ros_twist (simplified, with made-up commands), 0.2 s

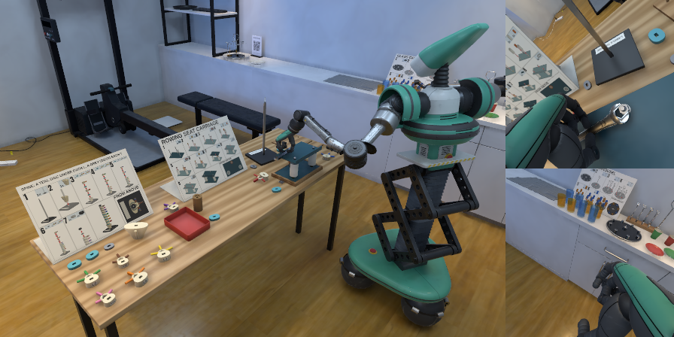R 546 -362 170, 27 22 -94, 64 -77 1, 34, tips 16 13 110, 15 80 110, 6 44 74, -10 40 66, -21 39 60. L 294 612 125, -23 -5 -97, -71 -67 20, 1, tips 18 -37 106, 18 -60 108, 6 -45 63, -10 -43 56, -22 -42 51. Base. Camera -1167 1262 940, 83 -27 -49, -31 -95 1

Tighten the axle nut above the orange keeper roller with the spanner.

right_twist: {linear: {x: 0.000, y: 0.000, z: 0.000}, angular: {x: 0.00, y: 0.00, z: 0.00}}
right_gripper: {position: 0.034}
right_thumb: {thumb_x: 0.000, thumb_y: 0.000, thumb_z: 0.000}
right_index: {index_x: 0.000, index_y: 0.000, index_z: 0.000}
right_middle: {middle_x: 0.000, middle_y: 0.000, middle_z: 0.000}
right_ring: {ring_x: 0.000, ring_y: 0.000, ring_z: 0.000}
right_little: {little_x: 0.000, little_y: 0.000, little_z: 0.000}
left_twist: {linear: {x: 0.002, y: -0.002, z: -0.001}, angular: {x: 0.00, y: 0.00, z: 0.00}}
left_gripper: {position: 0.002}
left_thumb: {thumb_x: -0.006, thumb_y: 0.024, thumb_z: 0.011}
left_index: {index_x: 0.002, index_y: -0.013, index_z: 0.005}
left_middle: {middle_x: 0.000, middle_y: 0.000, middle_z: 0.000}
left_ring: {ring_x: 0.000, ring_y: 0.000, ring_z: 0.000}
left_little: {little_x: 0.000, little_y: 0.000, little_z: 0.000}
cmd_vel: {linear: {x: 0.000, y: 0.000}, angular: {z: 0.00}}
